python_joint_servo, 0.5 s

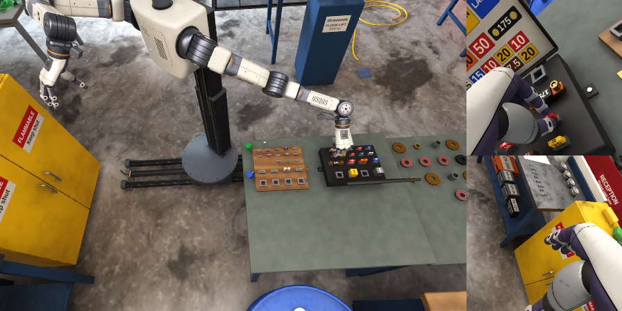R joints 113 18 -84 100 -103 93 -99, 522 18 1381, 0 0 -100, 100 0 0, 96, tips 15 -12 123, 21 106 124, 4 106 125, -13 107 122, -28 104 102. L joints -46 36 111 28 77 -69 -84, -174 791 951, 8 8 -99, -69 -71 -12, 0, tips 15 -41 124, 16 -55 125, 7 -45 63, -10 -43 56, -22 -41 51. Torso joints 892. Base. Camera 585 880 2019, -35 -36 -86, -67 74 -4
right.servo_j([1.974, 0.308, -1.475, 1.747, -1.794, 1.632, -1.720])
right.gripper.move(0.096)
right.move_thumb(0.015, -0.012, 0.123)
right.move_index(0.021, 0.106, 0.124)
right.move_middle(0.004, 0.106, 0.125)
right.move_ring(-0.013, 0.107, 0.122)
right.move_little(-0.028, 0.104, 0.102)
left.servo_j([-0.797, 0.626, 1.930, 0.492, 1.345, -1.200, -1.473])
left.gripper.move(0.000)
left.move_thumb(0.015, -0.041, 0.124)
left.move_index(0.016, -0.055, 0.125)
left.move_middle(0.007, -0.045, 0.063)
left.move_ring(-0.010, -0.043, 0.056)
left.move_little(-0.022, -0.041, 0.051)
torso.move(0.892)
base.move(0.000, 0.000, 0.000)

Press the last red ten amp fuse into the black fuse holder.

left.servo_j([-0.798, 0.623, 1.929, 0.504, 1.344, -1.203, -1.464])
left.move_thumb(0.015, -0.039, 0.125)
left.move_index(0.016, -0.056, 0.126)
left.move_little(-0.021, -0.041, 0.051)
